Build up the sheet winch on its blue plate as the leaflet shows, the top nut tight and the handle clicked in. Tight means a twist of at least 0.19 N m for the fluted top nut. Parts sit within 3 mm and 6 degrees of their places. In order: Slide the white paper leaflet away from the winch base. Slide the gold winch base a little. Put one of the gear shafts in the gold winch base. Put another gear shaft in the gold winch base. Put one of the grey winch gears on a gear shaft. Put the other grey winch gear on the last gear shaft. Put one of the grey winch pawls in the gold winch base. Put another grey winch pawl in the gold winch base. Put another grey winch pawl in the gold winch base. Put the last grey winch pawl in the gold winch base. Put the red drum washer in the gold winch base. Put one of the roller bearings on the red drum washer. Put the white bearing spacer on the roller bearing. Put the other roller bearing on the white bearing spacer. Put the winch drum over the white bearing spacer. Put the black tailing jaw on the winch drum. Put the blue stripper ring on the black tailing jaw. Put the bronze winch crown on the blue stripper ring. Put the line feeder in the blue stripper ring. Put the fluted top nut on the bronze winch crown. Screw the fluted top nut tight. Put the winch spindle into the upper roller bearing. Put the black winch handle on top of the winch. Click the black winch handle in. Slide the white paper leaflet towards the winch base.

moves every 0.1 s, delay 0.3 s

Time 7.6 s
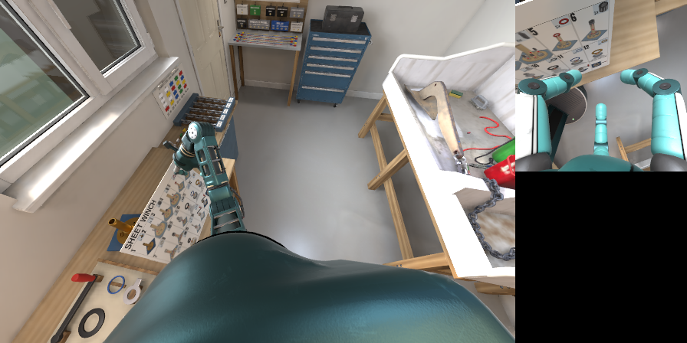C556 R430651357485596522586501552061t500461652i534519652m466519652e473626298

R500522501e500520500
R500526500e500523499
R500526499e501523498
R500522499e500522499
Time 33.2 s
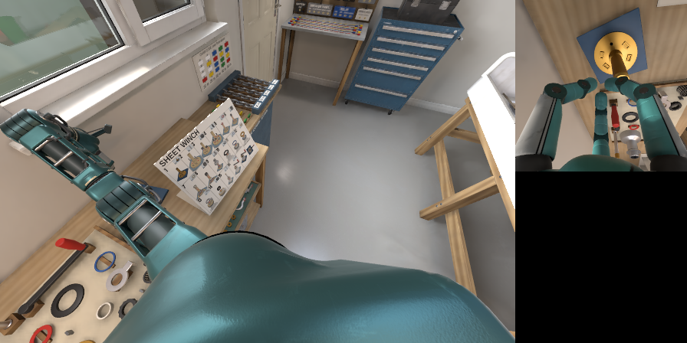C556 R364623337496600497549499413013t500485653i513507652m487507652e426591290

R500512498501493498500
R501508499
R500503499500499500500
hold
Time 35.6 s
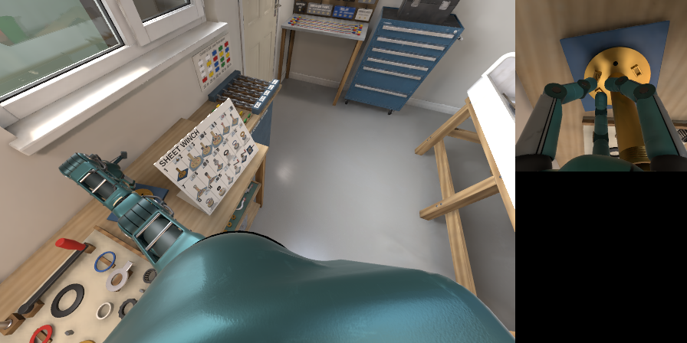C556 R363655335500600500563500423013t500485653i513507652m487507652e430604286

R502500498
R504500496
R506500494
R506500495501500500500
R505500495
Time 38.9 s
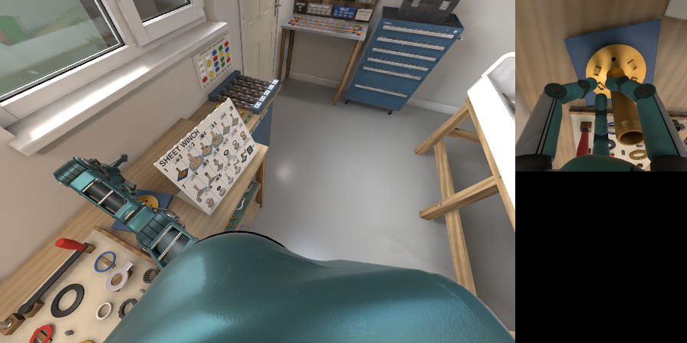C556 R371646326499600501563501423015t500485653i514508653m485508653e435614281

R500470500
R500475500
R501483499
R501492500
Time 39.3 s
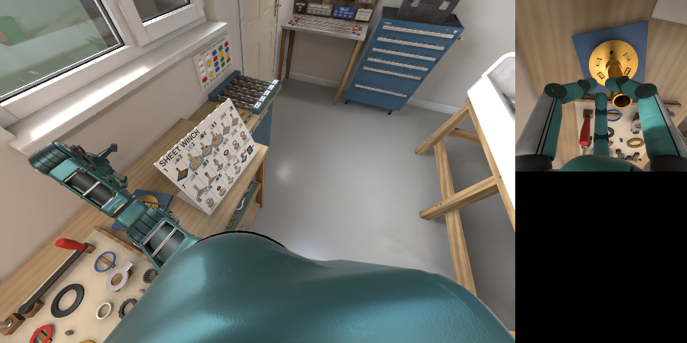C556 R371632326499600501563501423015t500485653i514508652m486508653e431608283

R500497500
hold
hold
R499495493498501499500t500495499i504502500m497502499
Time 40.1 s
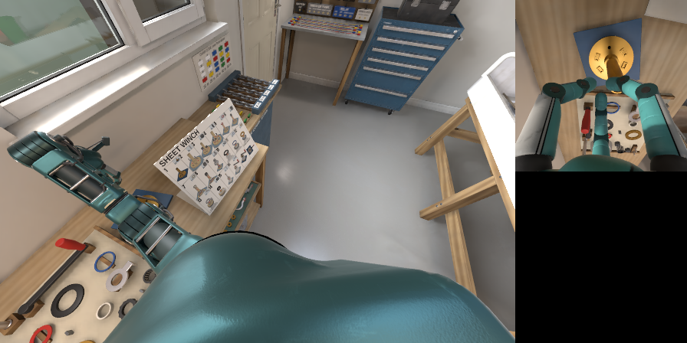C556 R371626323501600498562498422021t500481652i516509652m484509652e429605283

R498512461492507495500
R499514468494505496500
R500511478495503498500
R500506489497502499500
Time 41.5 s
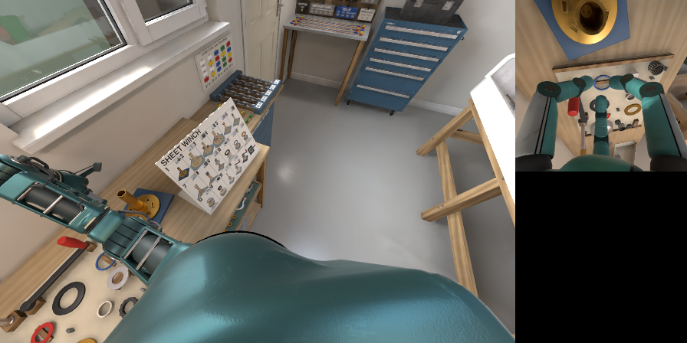C556 R369630302507598482551481416026t500478653i518511652m482510652e424606274

R500500499 B500500568
B500500575
B500500580
B501500582
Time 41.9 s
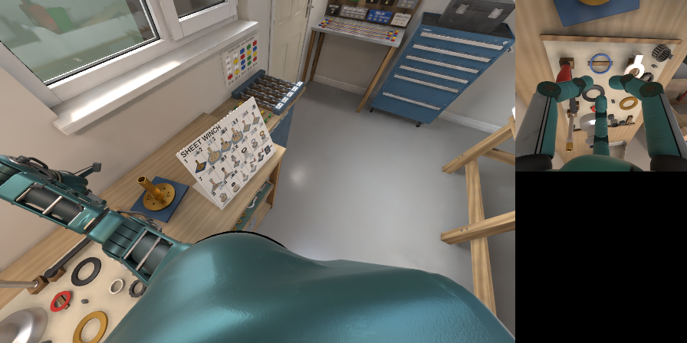C556 R369630301508598482551481416026t500478653i518511652m482510652e424606272

B501500583
R500500500 B500500582
B500500580
B500500575
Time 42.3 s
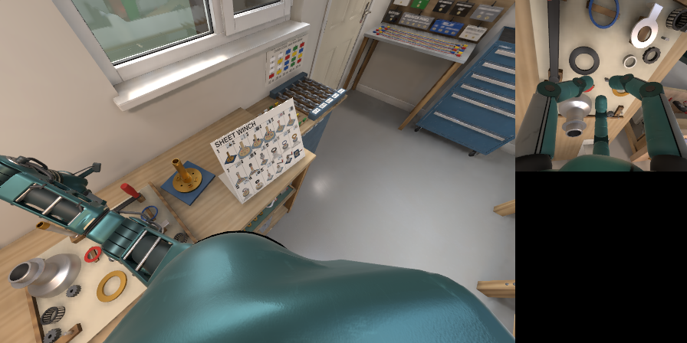C556 R369630301508598482551481416026t500478653i518511652m482510652e424606272

B501500569
B500500561
B500500552
R501500501 B500500541
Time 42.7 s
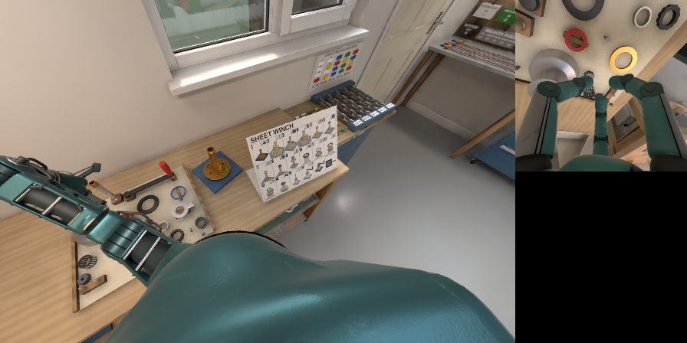C556 R369631301508598482551481416026t500478653i518511652m482510652e424606273

R501499501 B501500530
B501500518
R501500502
hold
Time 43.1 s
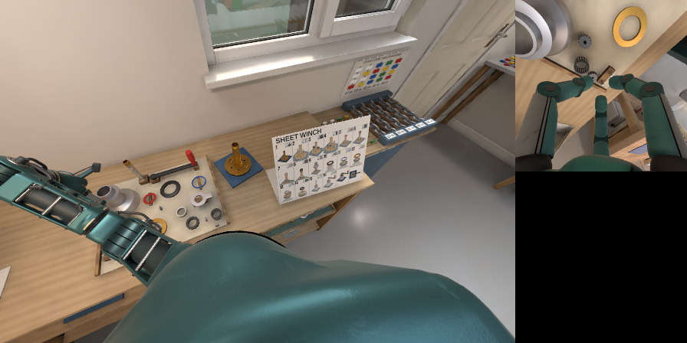C556 R369631301508598482551481416026t500478653i518511652m482510652e425606274

R501500501
hold
hold
R501507495499502499500
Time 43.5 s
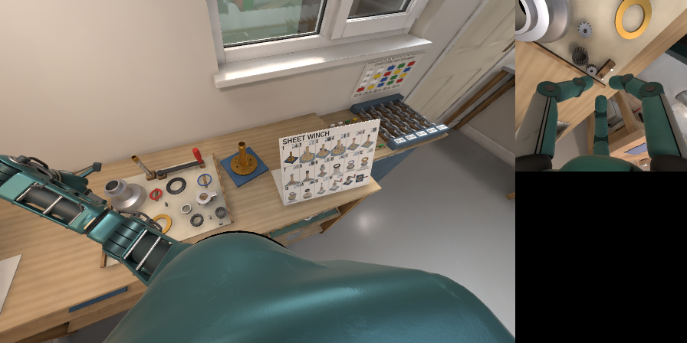C556 R370631302508598482551481416026t500478653i518511652m482510652e425606275

R503515489497504498500
R506524483495505496500
R506530479494507495500
R507535476493508495500
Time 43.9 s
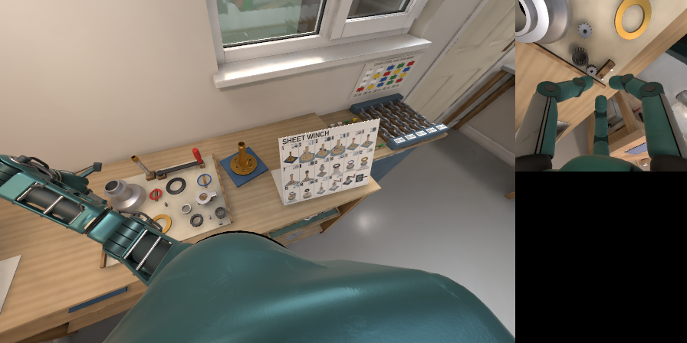C556 R370632300508598481549479415026t500478653i518511652m482510652e426607274

R507537475493508495500
R507534478493507496500
R506529483494506497500
R504523490496504498500
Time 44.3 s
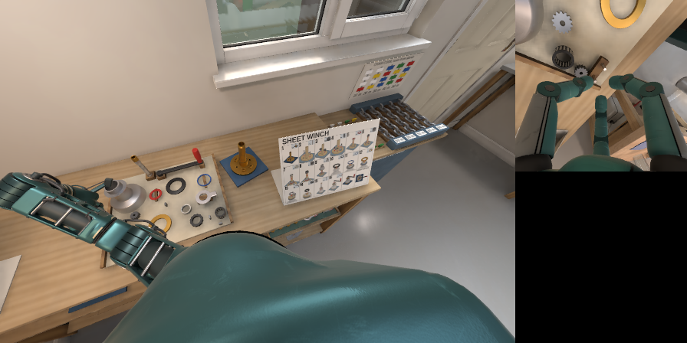C556 R373645291512595471539469413026t500478653i518511652m482510652e429613270

R502517496
R501510499499500500500
hold
hold
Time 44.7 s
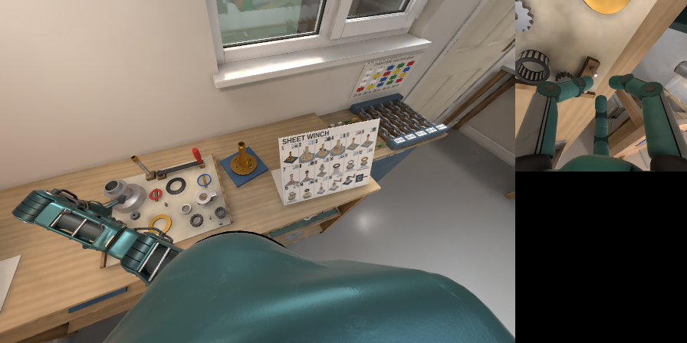C556 R375656285514592464531461413026t500478653i518511652m482510652e431617268

hold
hold
R499506500
R499513501
R500516500
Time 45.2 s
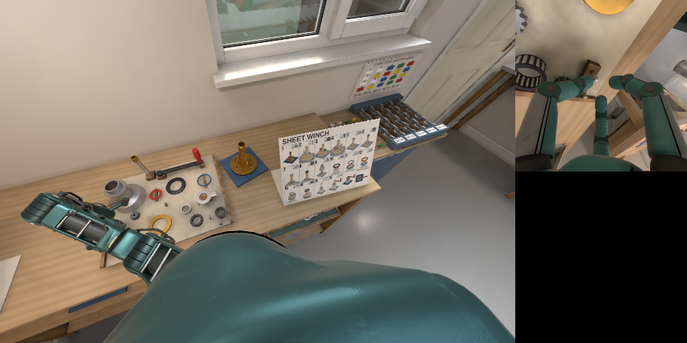C556 R375658285513592463532461414026t500478653i518511652m482510652e431617268

R501514500
R501509500
hold
hold
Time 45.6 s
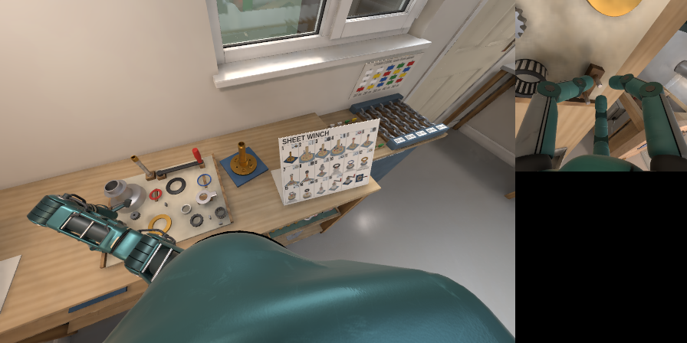C556 R375663285514592463532461414026t500478653i518511652m482510652e432618268

hold
Rt500505500i496498500m504498500
hold
Rt500505500i496498500m504498500
Rt500505500i496498500m504498500
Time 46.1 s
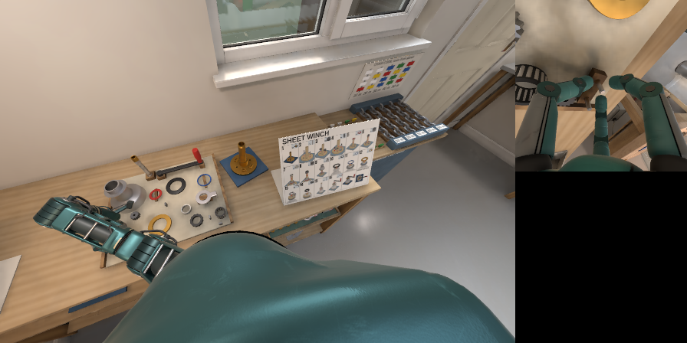C556 R375664285513592463532461414024t500480653i518510652m482510652e433619268

Rt500505500i496498500m504498500
Rt500505500i496498500m504498500
Rt500505500i496498500m504498500
Rt500505500i496498500m504498500
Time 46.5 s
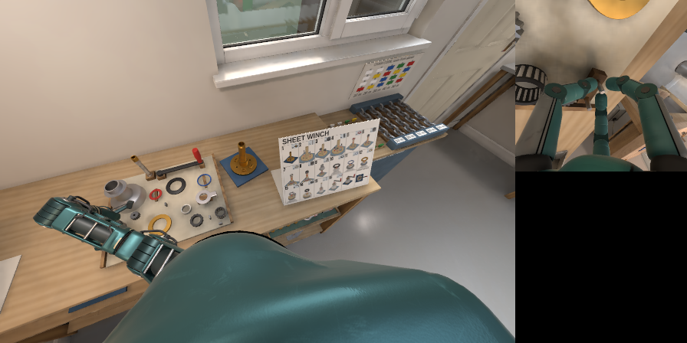C556 R375664285513592463532461414012t500487653i513507652m487507652e433619268

Rt500501500i499500500m501500500
Rt500504498i495497497m505497497
Rt500504497i494496496m506496496
hold
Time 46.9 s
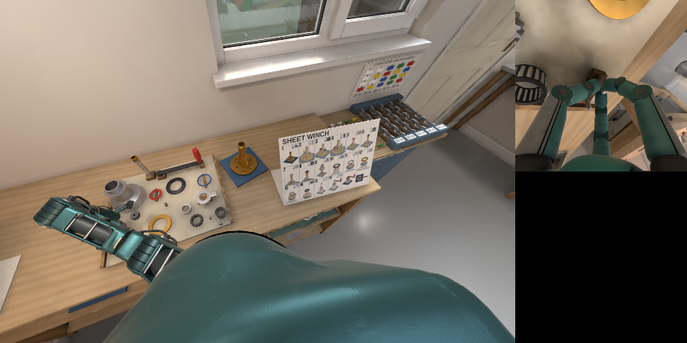C556 R375664285513592463532461414006t500490653i511506653m489506653e433619268

hold
Rm505497497
hold
hold
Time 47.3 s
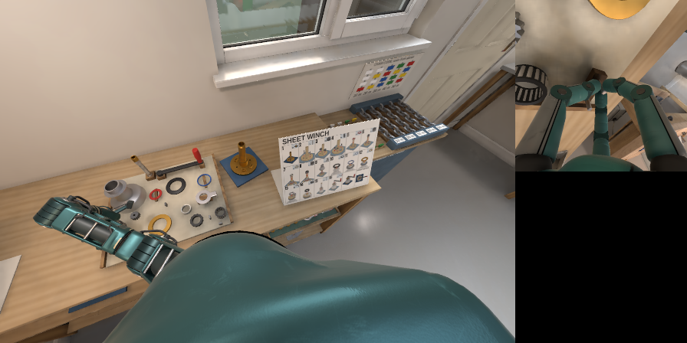C556 R375664285513592463532461414005t500491652i510506652m490506652e433619268

R501492503501501500500
R502485508501502500500
R506481520501504500500
R512482531501506499500
R517483542502508498500
R520485547502510498500
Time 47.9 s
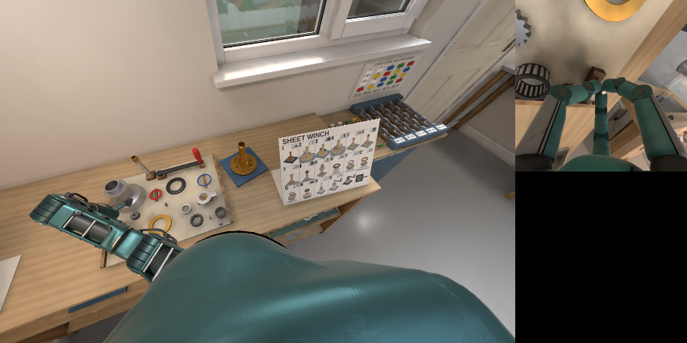C556 R376660289512592464529462412004t500491652i510506652m490506652e433618270

R524486549502511498500
R526486548502511498500
R528485547502510499500
R530486546502510499500
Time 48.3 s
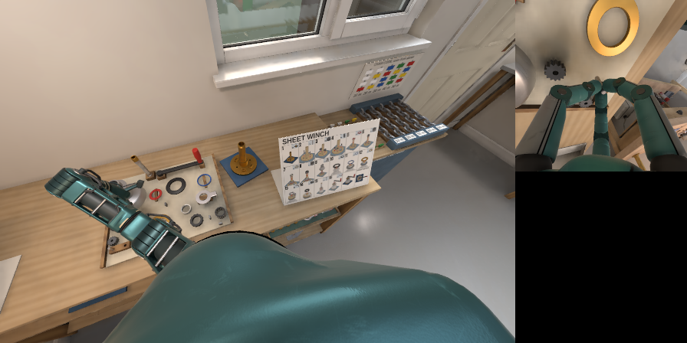C556 R384653307510593465516463408004t500491652i510506652m490506652e435615279

R531486546502511499500
R532486545502511498500
R534487543502511498500
R535486541503510499500
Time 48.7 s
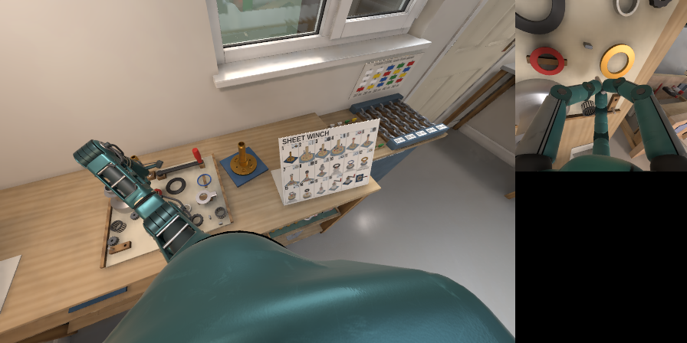C556 R396647326506594466501466406004t500491652i510506652m490506652e439612290

R537486540503510499500
R537486540503510500500
R538486539503511500500
R539486538503510500500
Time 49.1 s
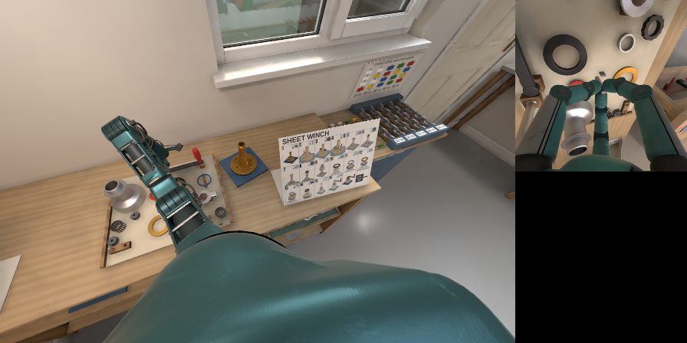C556 R410642343502595468487469406004t500491652i510506652m490506652e446609300

R541485537504510500500
R541485536504510500500
R542485534504510500500
R543485533504510500500
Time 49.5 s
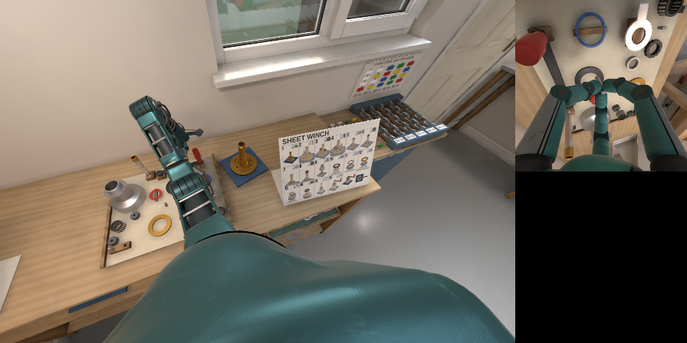C556 R426636359497596472473473408004t500491652i510506652m490506652e454605308

R544486531505510500500
R545487530505510500500
R547488529505510500500t500502499i494498497m506497497
R548488528505511500500i494498497m506497497
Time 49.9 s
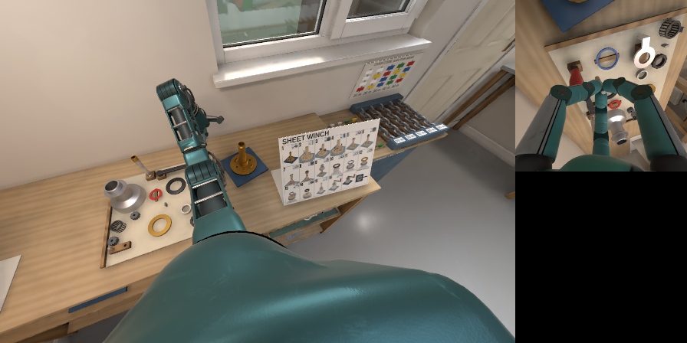C556 R444630373493597479460478411004t500491652i510506652m490506652e463600316

R549490525504511500500i494498497m506498497
R550492523504512501500i494498497m506498497
R551498520503512501500i494498497m506498497
R551504517502513501500i494498497m506498497
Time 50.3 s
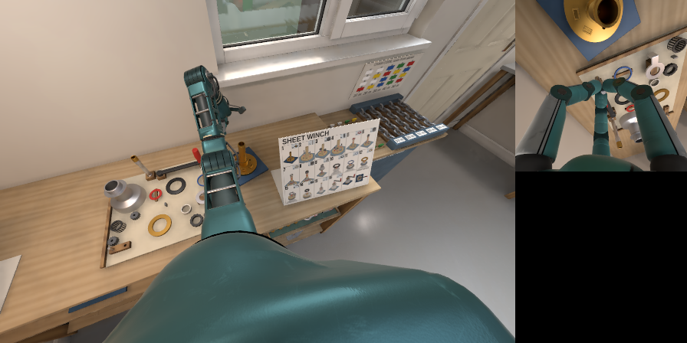C556 R464625385490599486446483417004t500491652i510506652m490506652e474596321

R546514511500514502500i494498497m506498497
R538524505499514502500i494498497m506498497
R528536497497514503500i494498497m506498497
R519543492495513503500i494498497m506498497
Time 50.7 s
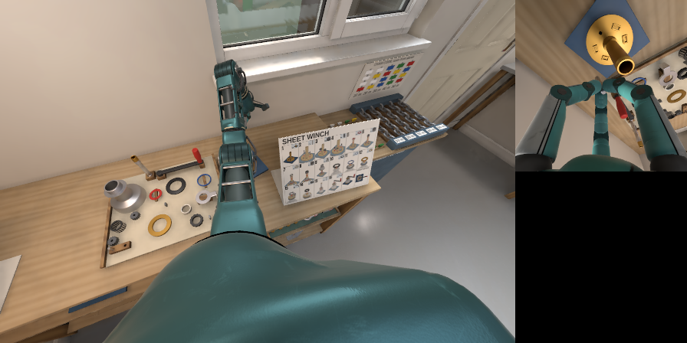C556 R484627392486599490432483428004t500491652i510506652m490506652e486593324

R511543489494512503500i494498497m506498497
R504538488495509503500i494498497m506498497
R496530487497506502500i494498497m506498497
R490523488i494498497m506498497
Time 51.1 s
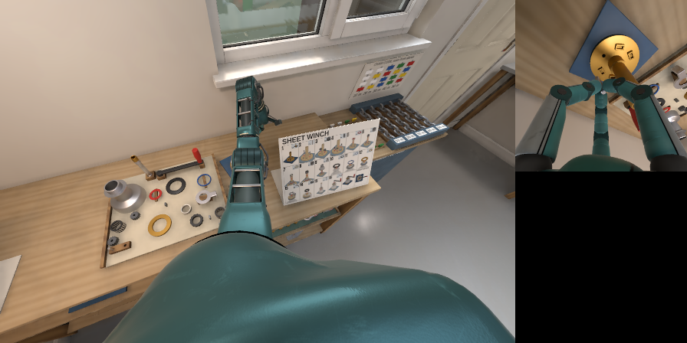C556 R493643389479597487421476443004t500491652i510506652m490506652e492598323

R489518491i494498497m506498497
R491516494i494498497m506498497
R495509498i493498497m506498497
Ri493498497m506498497
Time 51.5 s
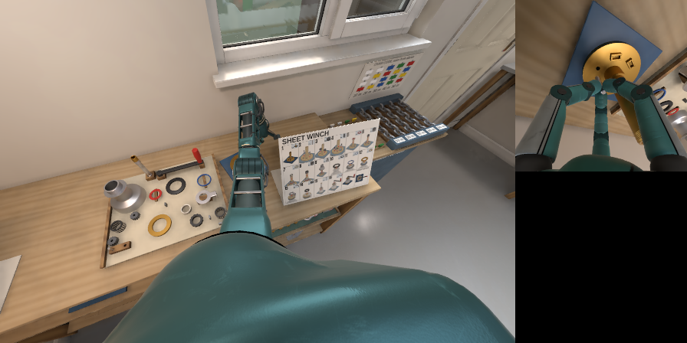C556 R490654385477596486419473448004t500491652i510506652m490506652e491605319

R500500500i493498497m506498497
Ri493498497m506498497
Ri493498497m506498497
R501502501499500500500i493498497m506498497
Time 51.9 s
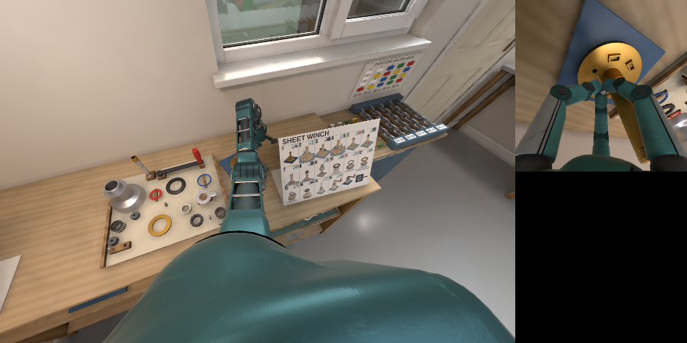C556 R489656384477596486419473448004t500491652i510506652m490506652e490607318

R501504501498500500500i493498497m506498497
R501506501498500501500i493498497m506498497
R500506501498500501500i493498497m506498497
R501506501498500501500i493498497m507498497
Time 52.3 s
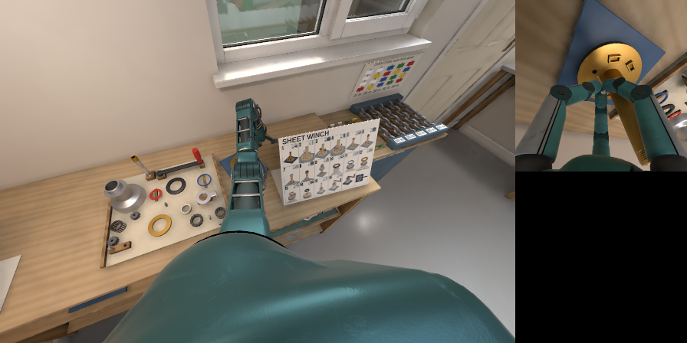C556 R489657384477596485419472449004t500491652i510506652m490506652e490606319

R500505501498500500500i493498497m507498497
R500506500498501500500i493499497m506498497
R500506500i493499497m507498497
R500506500i493498496m507498496
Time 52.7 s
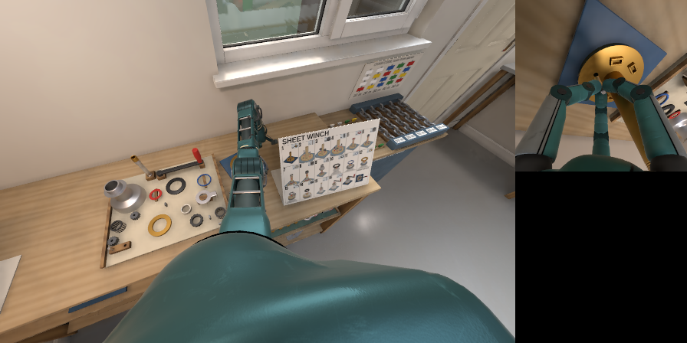C556 R489659385476595482419470450004t500491652i510506652m490506652e491603320

R500505500i493498496m507498496
R500506500i493499497m506498497
R500506500t500501500i493499497m506498497
R500505500i493499497m506498497
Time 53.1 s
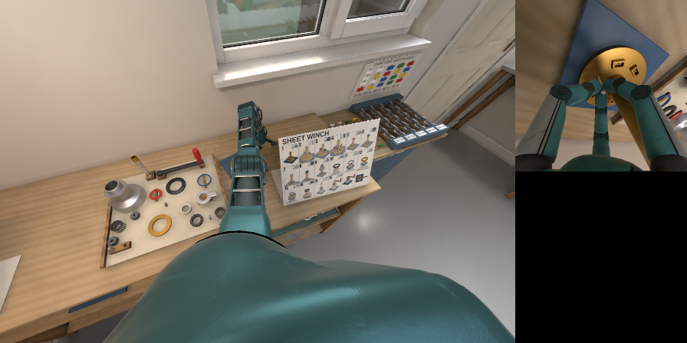C556 R489662385476595481419469450004t500491652i510506652m490506652e491602321

Ri493499497m506498497
Rt500502499i493499497m506498497
R500499500i493499497m506498497
Ri494499497m506498497
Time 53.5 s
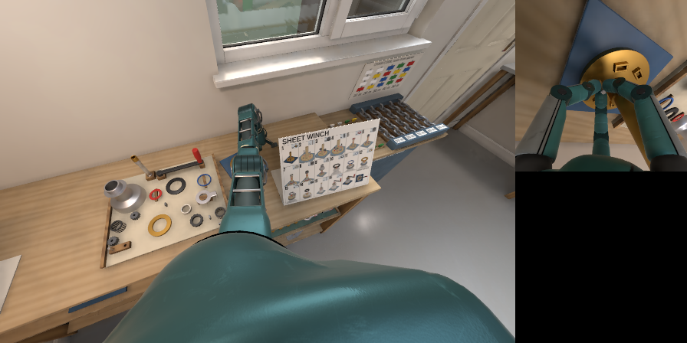C556 R489664385476595481419469450004t500491652i510506652m490506652e491602321

Rt500501500i497499499m503499499
Rt500499500i501500500m499500500
hold
Rt500498500i501501500m499501500
Rt500497500i502501500m498501500
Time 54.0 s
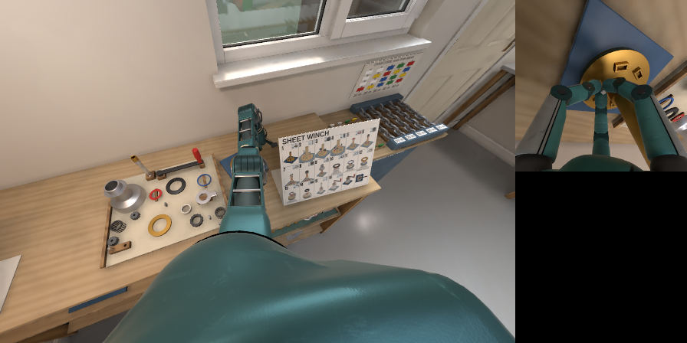C556 R489664385476595481419469450005t500491652i510506652m490506652e491602321

Rt500496500i503502500m497502500
Rt500493500i505503500m495503500
Rt500494500m497502500
Rm498501500
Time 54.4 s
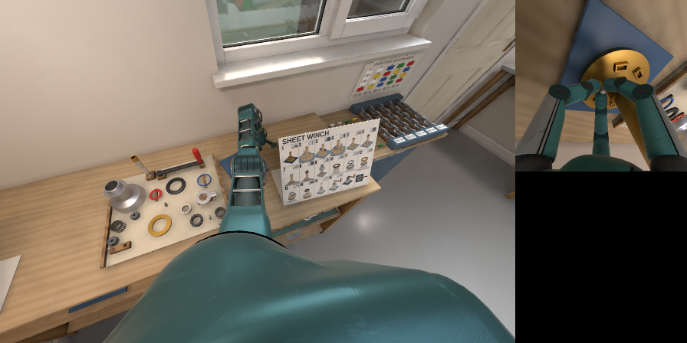C556 R489664385476595481419469450010t500488652i512507652m488507652e491602321

hold
Rt500499500
hold
hold
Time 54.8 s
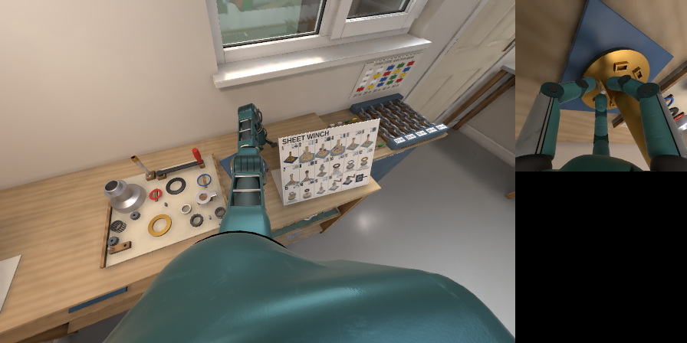C556 R489664385476595481419469450021t500481652i516510652m484509652e491602321

hold
R501494501
R502485501
R507477505
R513474508
R513473511501503498500
R509475510503506495500
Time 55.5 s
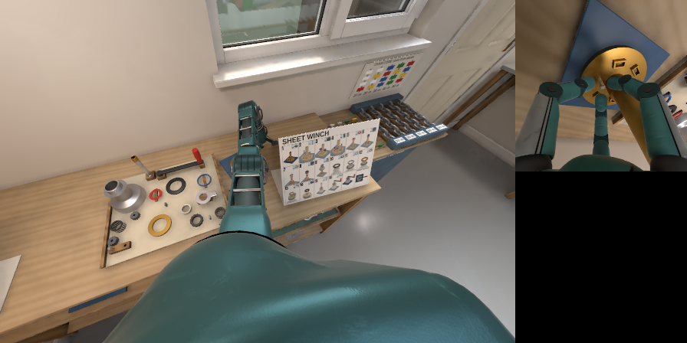C556 R490658385476595481419470450021t500481652i516510652m484509652e491601322

R505475509506510493500
R503473508507512491500
R502470507508514490500
R502469505509514489500
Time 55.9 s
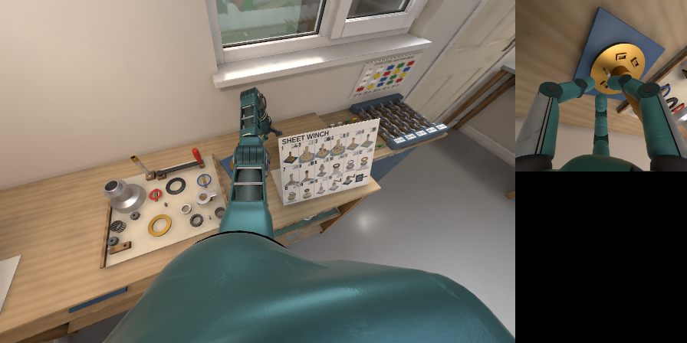C556 R495648390480597487413476456021t500481652i516510652m484509652e492595324

R502469502509514490500
R500469500508513491500
R500473499506511492500
R500480498505508494500
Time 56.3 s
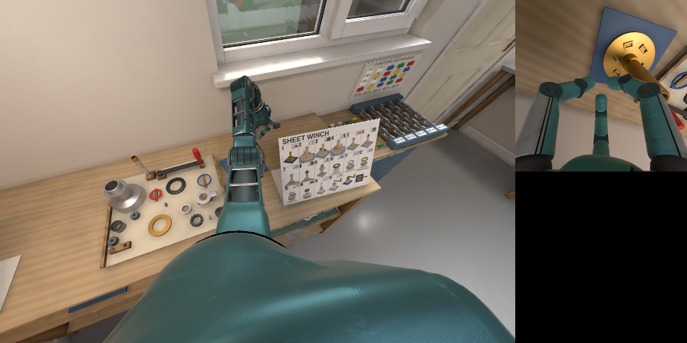C556 R496635392493600503404494472021t500481652i516510652m484509652e487596323

R500488499503505497500
hold
R500499500
hold
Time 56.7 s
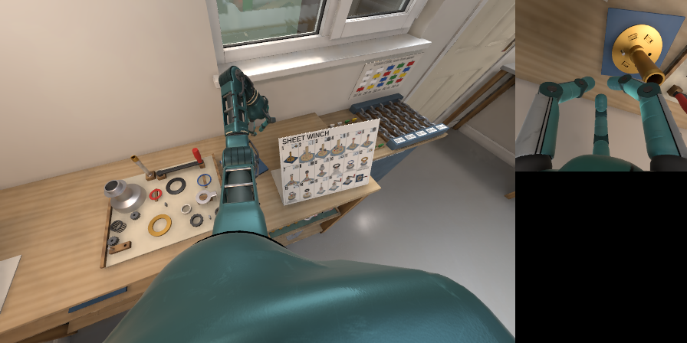C556 R496626392502599511401504485021t500481652i516510652m484509652e484596323

hold
B495500502
B482500507
B466500513
B453499517
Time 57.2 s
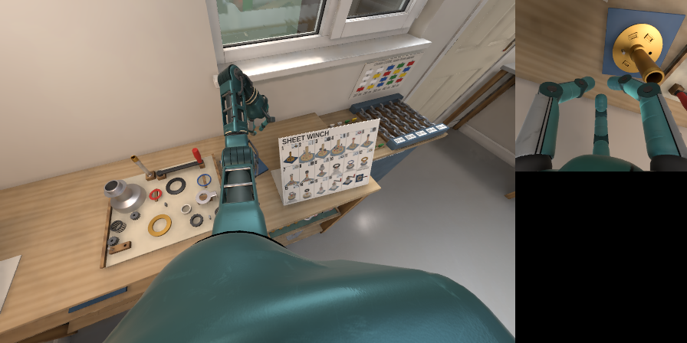C556 R496626392502599510401504485021t500481652i516510652m484509652e484596323

B449499519
B453499517
B465500512
B481500506
